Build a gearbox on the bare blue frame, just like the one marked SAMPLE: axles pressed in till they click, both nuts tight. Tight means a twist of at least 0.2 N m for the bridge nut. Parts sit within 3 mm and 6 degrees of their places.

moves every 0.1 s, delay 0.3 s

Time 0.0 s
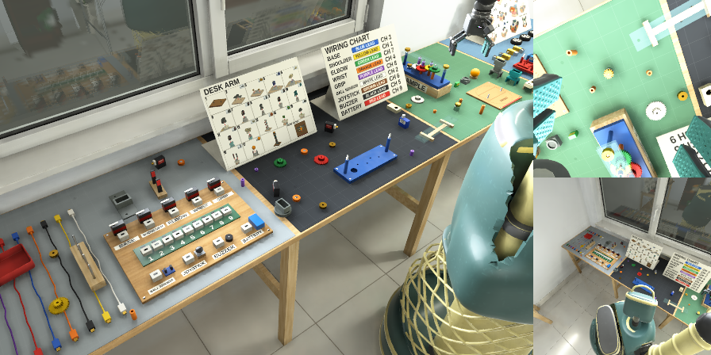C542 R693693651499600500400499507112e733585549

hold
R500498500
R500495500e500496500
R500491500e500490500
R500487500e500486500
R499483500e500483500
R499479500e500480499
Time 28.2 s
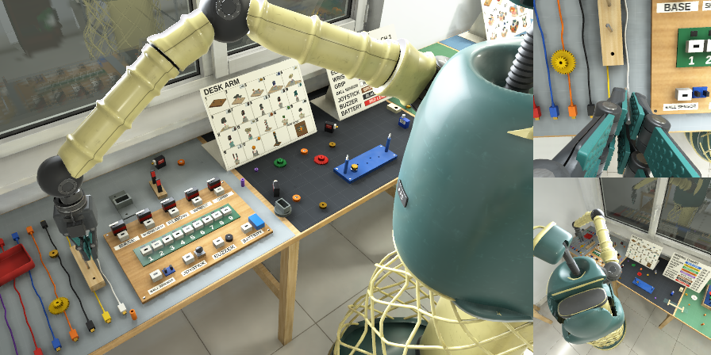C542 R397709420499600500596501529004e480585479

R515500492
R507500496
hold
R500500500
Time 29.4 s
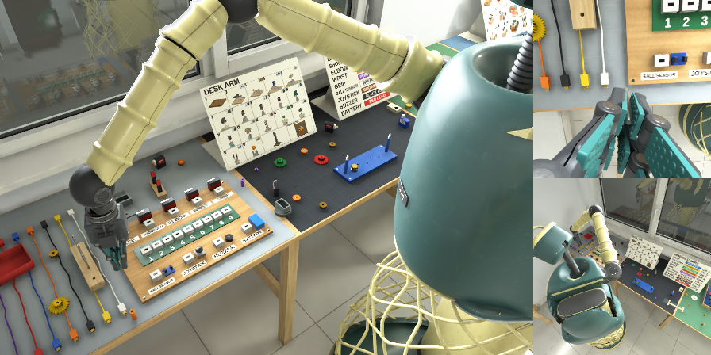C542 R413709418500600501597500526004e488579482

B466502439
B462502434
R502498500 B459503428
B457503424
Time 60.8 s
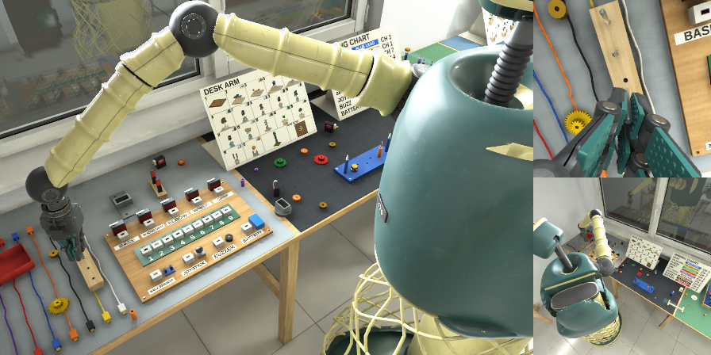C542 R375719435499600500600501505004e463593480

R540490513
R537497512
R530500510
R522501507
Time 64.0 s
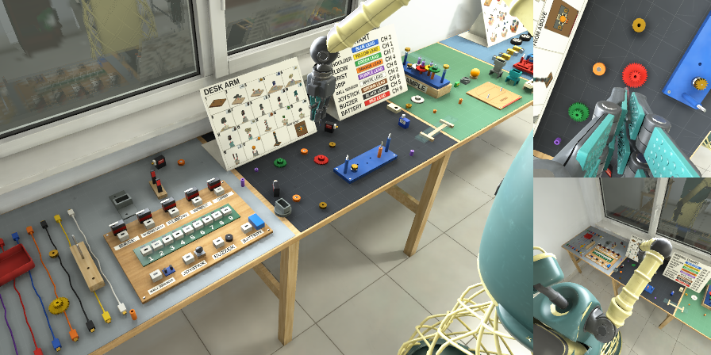C542 R553709570500600500569500427004e638571544

R497500500 B486501473
B491501481
R498501500500500499500 B496501490
R498501499
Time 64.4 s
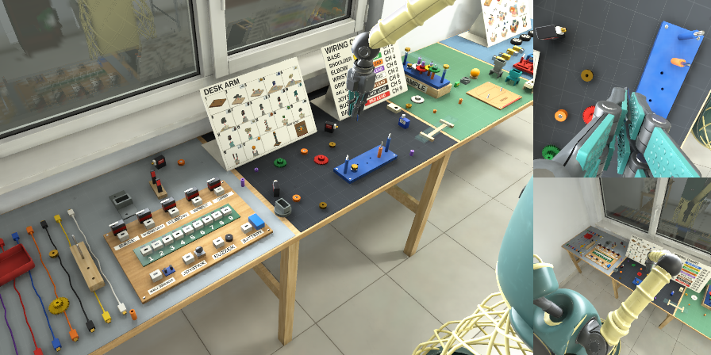C542 R579709575500600500560501420004e661571539

hold
hold
hold
hold
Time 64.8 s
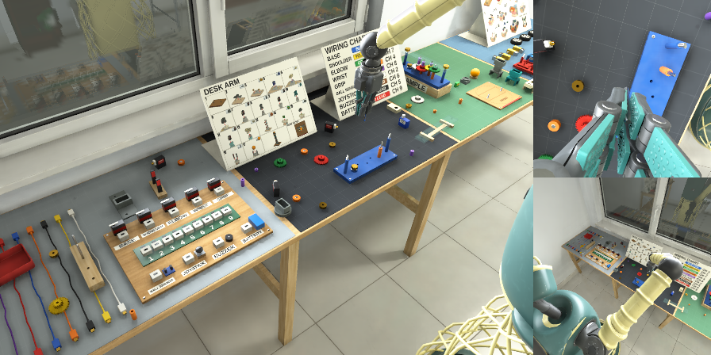C542 R582709576501600500559500419004e664571538

hold
hold
hold
R505499491 B500500500
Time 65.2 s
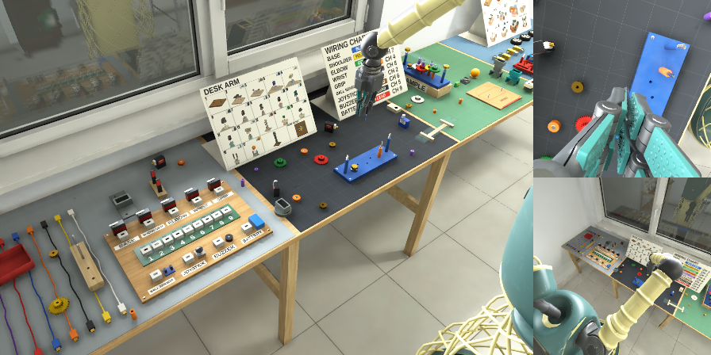C542 R583709576501600500558500419004e664571539

R511500482
R515503476500499500500
R516510474
R512524480500499500500
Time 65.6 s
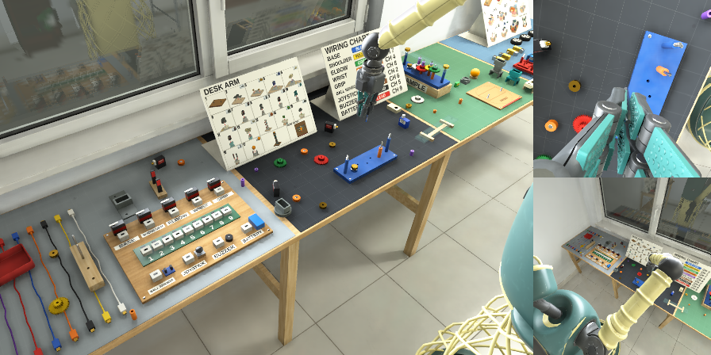C542 R585709572500600501558500419004e665568537

R507537488
R503545494
R501545498
R500538500e488527509
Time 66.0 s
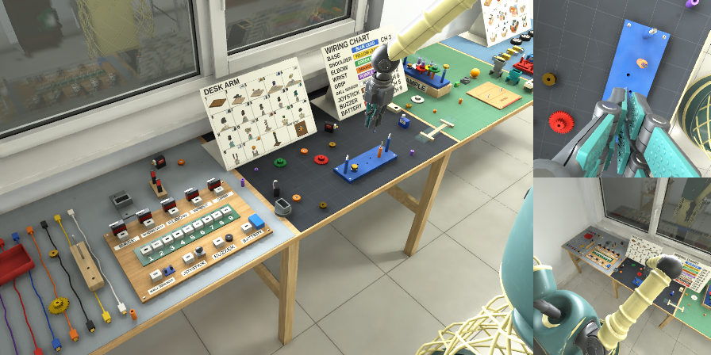C542 R590719564500600501560500420004e662569537

R500530500e492522508
R501521500e493514504
R500513500e494508501
R499506499e497504500
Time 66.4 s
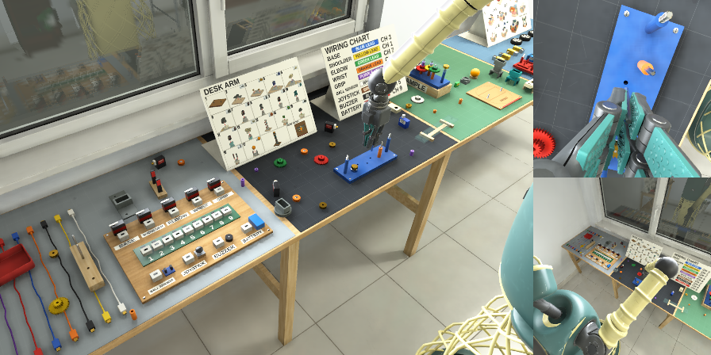C542 R590736563501600500560500420004e656581540

R500501499e499501500
Re500499500
hold
hold
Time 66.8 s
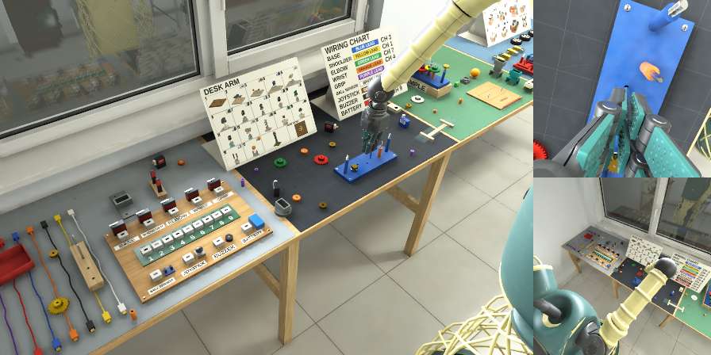C542 R590740563500600501560500420004e654583541

R500502500
R500504500
R500504500
R500502500
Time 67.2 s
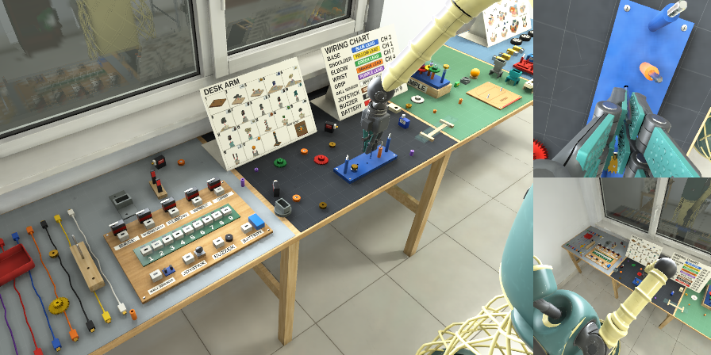C542 R591740563500600501560500420004e654583541

R500502499
R499502499
R499504500
R500505500
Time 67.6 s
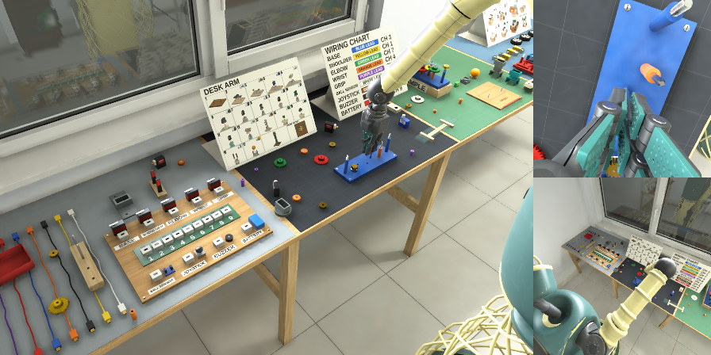C542 R591742563500600501560500420004e654584541

R500505500
R500505500
R500504500
R500499500
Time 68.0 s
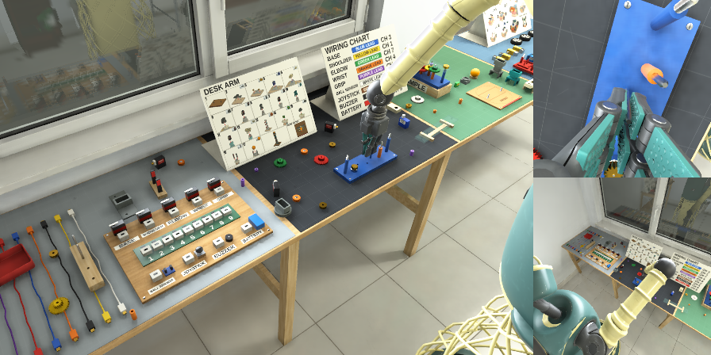C542 R591744563501600501560500420004e653586541

hold
hold
hold
hold
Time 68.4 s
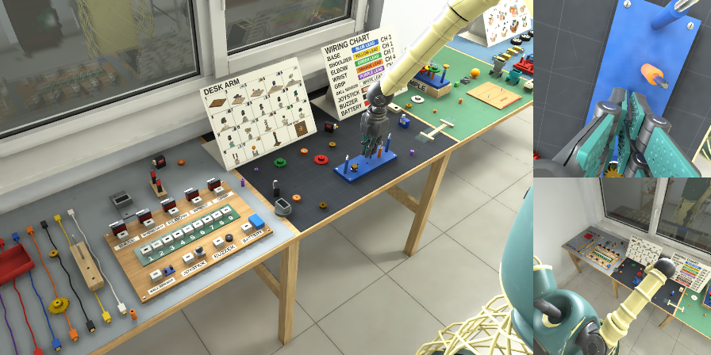C542 R591744563500600501560500420004e653586541

hold
R499499500500500500514
R499499500500500500507
hold
hold
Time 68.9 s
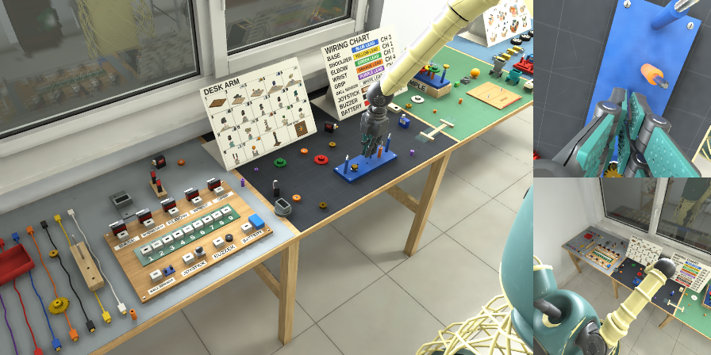C542 R591744563500600501560500420005e653586541

R501497500
R501488499
R500476499500499500516
R499463500500498500500
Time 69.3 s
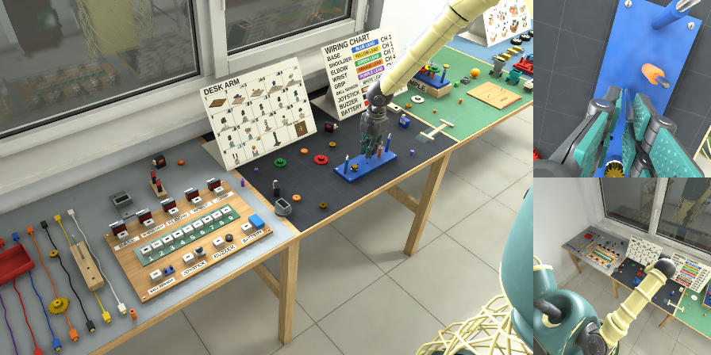C542 R591743564500600501560500420013e653585541

R499456499500496500500
R496458497500493500500
R491468494500491500500
R483481490500491500500
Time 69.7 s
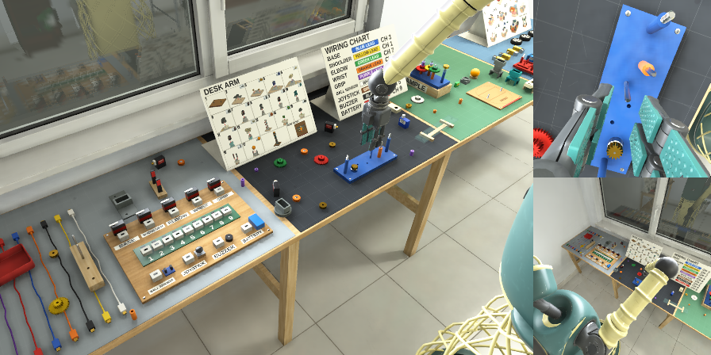C542 R590729563500600501562501422029e659575539

R482492488499493500500
R485497490499495500500
R491500494500497500500
R496500498
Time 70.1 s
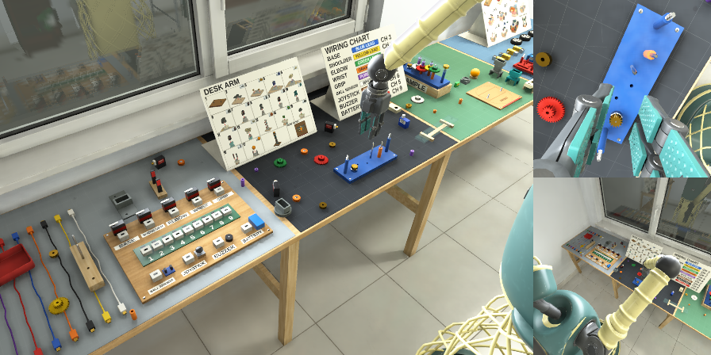C542 R584719559500600500572501431029e660570537

hold
hold
hold
R500500499 B501500501
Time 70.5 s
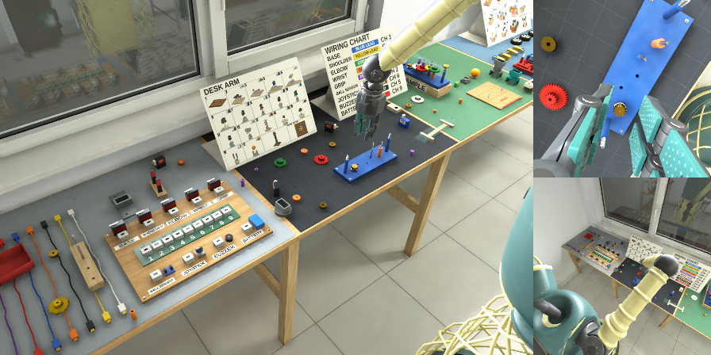C542 R582719558499600501573501432029e658571536

B503500507
B507500516
B512500525
R497501500 B517500533
B521501541
